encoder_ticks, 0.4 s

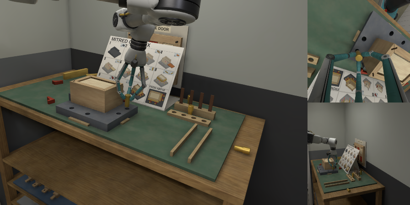R joints 66 84 -81 120 85 -69 -34, 443 -412 99, 6 16 -98, 35 92 18, 19, tips 0 -16 200, 14 8 199, -14 8 199. Torso joints 470. Base. Camera -430 -626 456, 92 11 -39, 15 -99 8
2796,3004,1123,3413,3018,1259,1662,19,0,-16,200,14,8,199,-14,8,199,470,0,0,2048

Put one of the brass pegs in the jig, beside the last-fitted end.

2794,2991,1120,3417,2991,1241,1686,5,0,-11,198,5,2,195,-5,3,195,470,0,0,2048
